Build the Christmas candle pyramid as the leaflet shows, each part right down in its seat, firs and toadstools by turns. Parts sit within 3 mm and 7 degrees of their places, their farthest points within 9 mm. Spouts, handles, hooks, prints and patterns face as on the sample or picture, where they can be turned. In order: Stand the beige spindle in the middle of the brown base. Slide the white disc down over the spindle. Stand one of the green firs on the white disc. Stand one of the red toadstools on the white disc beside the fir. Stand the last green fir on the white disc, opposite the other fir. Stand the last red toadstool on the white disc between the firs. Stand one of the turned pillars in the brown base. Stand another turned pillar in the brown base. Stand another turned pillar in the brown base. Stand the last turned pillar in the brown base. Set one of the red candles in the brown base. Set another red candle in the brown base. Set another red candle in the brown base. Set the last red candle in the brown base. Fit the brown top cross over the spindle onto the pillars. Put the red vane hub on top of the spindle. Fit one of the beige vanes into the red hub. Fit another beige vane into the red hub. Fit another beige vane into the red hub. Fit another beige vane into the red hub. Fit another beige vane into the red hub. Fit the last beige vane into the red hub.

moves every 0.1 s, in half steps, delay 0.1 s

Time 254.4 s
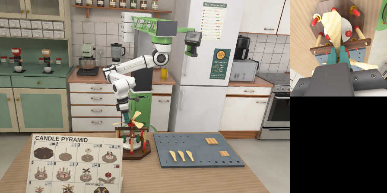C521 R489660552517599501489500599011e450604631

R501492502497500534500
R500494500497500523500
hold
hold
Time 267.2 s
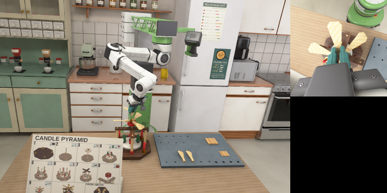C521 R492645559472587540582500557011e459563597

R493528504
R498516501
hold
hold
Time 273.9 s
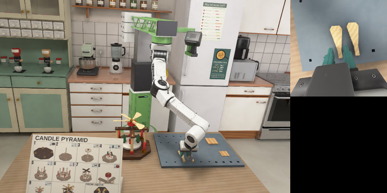C521 R575694523496587550600500509026e534605558

hold
hold
R500504500
R499512498
R500524500
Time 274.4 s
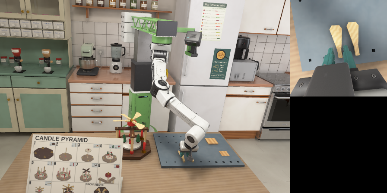C521 R575695523496587550600500509026e534606558

R500530500
R500526500
R500516500
R500508500
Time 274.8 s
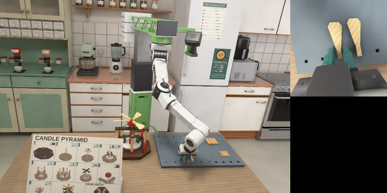C521 R575700523496587550600500509026e538610559

R500502500
hold
R498500501500500500474
hold
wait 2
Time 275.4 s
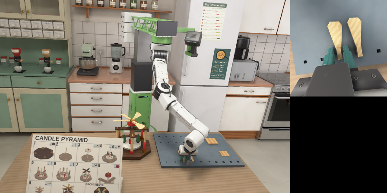C521 R575701523496587550600500510026e538610560

hold
hold
hold
hold
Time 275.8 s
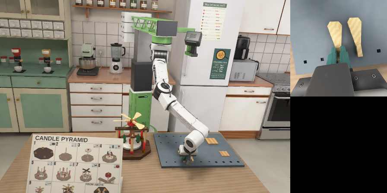C521 R575701523496587550600500510011e538610560

R500496500
R500486500
R500468500
R497442502500502500500e458458487
R488418503500508500500e436446486
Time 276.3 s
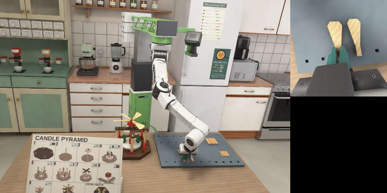C521 R575696523496587550600500509011e533605558

R471408505500518500500e413442493
R457410509502528499500e398448504
R444424512502536499500e394456513
R441440514503538501500e401460521
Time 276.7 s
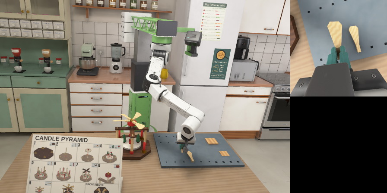C521 R568677524503587549600499494011e512594558

R440450516502540499500
R438452517502540499500
R438454520502540499500
R439458522502538499500e411472550
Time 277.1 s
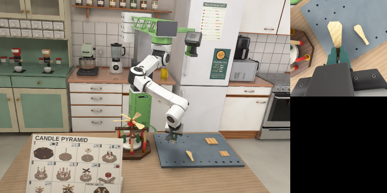C521 R555666528518587546594499465011e491588566

R438460525501538497500e416468551
R439460526502538499500
R438462529500540500500
R438464529500540500500
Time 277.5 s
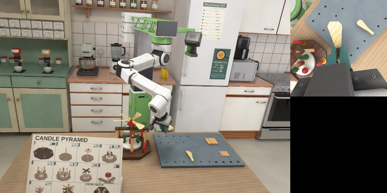C521 R543659532530586541582499443011e478582575

R436466530499538498500
R438466532501538497500e435472579
R437466535502538499500e442466580
R437470535500538500500e447470584
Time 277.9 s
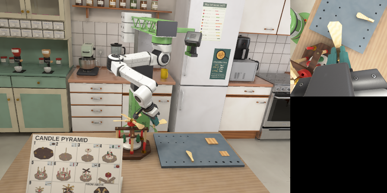C521 R528651540542586528559498419011e459575596

R438472536500540500500e451474591
R436472537500540500500e458474591
R437474539499538498500e463474596
R441480537499536498500e472474591
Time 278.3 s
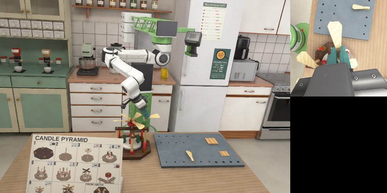C521 R516645546548586516536498407011e452570611

R451502531500530500500e480492572
R465526523502522499500e487512549
R479532512e494514525
R491532505500504500500
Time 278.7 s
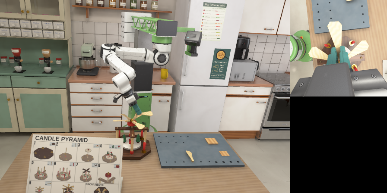C521 R505647553551586505513498401011e447569627

R498518501
R500506500
hold
hold
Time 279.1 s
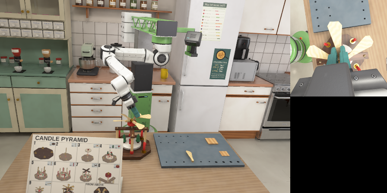C521 R504650554551586504512498401011e447571627

R500510500501500502500
R499520498502502503500
R500520500
R500516500
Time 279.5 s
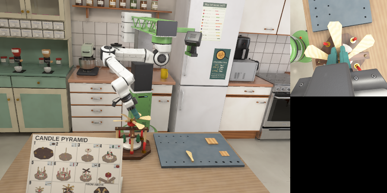C521 R504653554550587505512499401011e447572626

hold
hold
hold
R501506502500500512500
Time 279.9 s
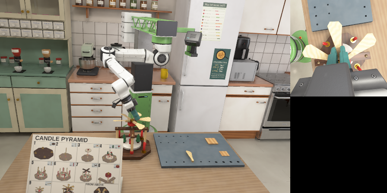C521 R504654553550587505512499401011e447573626

R503512501501500525500e509458472
R505514501499500531500
R504512500498500529500
R503514501498500517500
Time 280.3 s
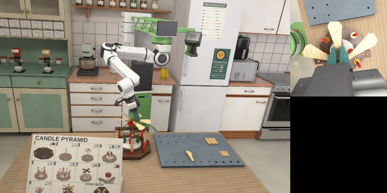C521 R505656553532595504512500401011e449564620

R498516501500500507500
R496516500
R496516500
R498512501
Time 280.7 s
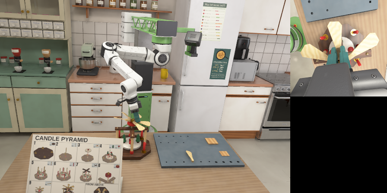C521 R505659553529596504512500401011e449565619

R498508501501500497500
R498504501503502485500
R498498501504502472500
R498492501504502467500e489536529
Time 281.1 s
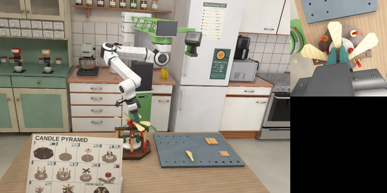C521 R504658553535594504511500401011e449566620

R500488500504502467500
R500492500503502477500
hold
hold
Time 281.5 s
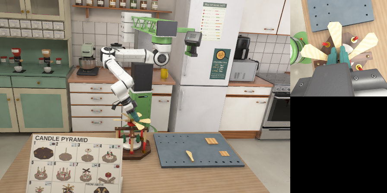C521 R504657553551586506510501401011e447573625

R500500500499500498510
R500500500499500498504
R500500500500500500500
hold
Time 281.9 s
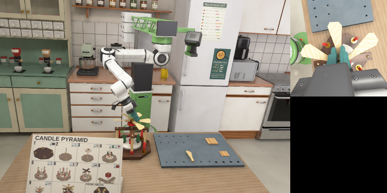C521 R504657553552585506510500401011e447574625

hold
hold
R500496500
R500486500
R500474500
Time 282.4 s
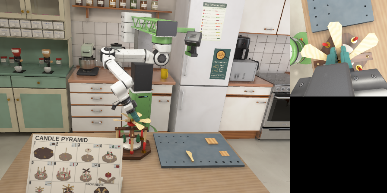C521 R504656553552585506510500401015e447573625

R505454497500498500500e502470499
R513442495500492500511e504466491
R527456487500484500500e510476469
R541482479500478500500e514500448
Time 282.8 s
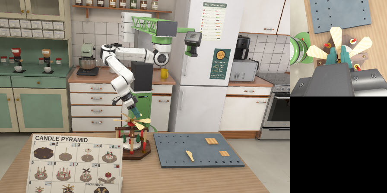C521 R506646552551586507514500401015e448568623

R554508469500470500500e522516427
R560526465500466500500
R566536466500464500500
R566536466498464501500
